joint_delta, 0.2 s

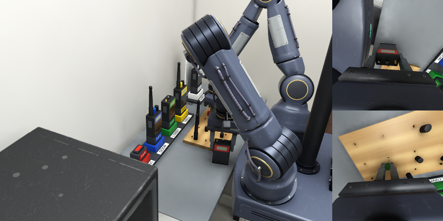R joints -9 28 -11 128 -33 28 38, 347 -208 31, 0 0 -100, 17 99 0, 13. L joints -19 37 33 132 -50 44 16, 243 15 69, 0 0 -100, 97 23 0, 59. Torso joints 540. Base. Camera 17 915 763, 38 -77 -52, -89 -45 1

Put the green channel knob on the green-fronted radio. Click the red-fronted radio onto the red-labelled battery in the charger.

R492482504500507520501487 L511479517497524515481490 B500500500
